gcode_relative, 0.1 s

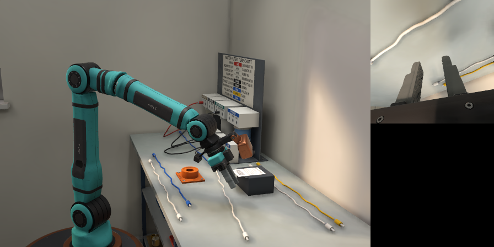R 525 -469 102, 41 -33 -85, 61 79 -1, 29. Camera -33 -1621 623, 30 92 -24, 95 -31 0

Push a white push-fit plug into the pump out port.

G91 G1 X2.8 Y11.7 Z1.6 A0.3 B0.3 C3.9 S29.3
